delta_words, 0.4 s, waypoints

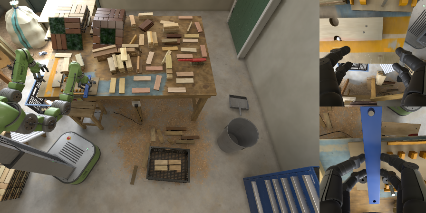R -610 1259 822, 0 100 -1, -100 0 -2, 23, tips 18 -19 145, 18 20 146, -18 21 146, -18 -19 145. L -972 1205 893, 0 100 0, 2 0 -100, 89, tips 19 53 146, 18 -53 147, -18 -53 147, -18 52 146. Base. Camera 2091, 1 89 45, 100 -2 0

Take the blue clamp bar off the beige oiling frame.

R left 1 down 39 tipaway 0 close 15t500524489i500464481m500464481r500535482 L right 0 open 1t500500500i500500500m500499500r500500500 B500500500
